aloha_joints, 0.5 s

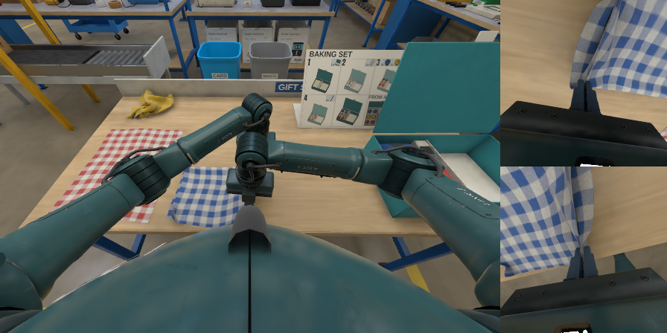R joints 61 17 -83 106 -117 94 -89, 358 2 66, 1 3 -100, -9 -100 -3, 4. L joints 57 1 -61 67 -131 99 50, 501 -19 65, -1 -1 -100, 7 100 -1, 2. Torso joints 423. Base. Head 0 52. Camera 105 0 545, 62 0 -78, 0 -100 0
[0.994, 0.011, -1.057, 1.168, -2.292, 1.733, 0.869, 0.02, 1.068, 0.299, -1.446, 1.846, -2.047, 1.636, -1.556, 0.03, 0.423, 0.000, 0.000, 0.000, -0.001, 0.899]

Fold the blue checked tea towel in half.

[1.004, 0.007, -1.053, 1.169, -2.287, 1.743, 0.873, 0.00, 1.079, 0.300, -1.438, 1.854, -2.032, 1.648, -1.552, 0.01, 0.423, 0.000, 0.000, 0.000, -0.004, 0.899]
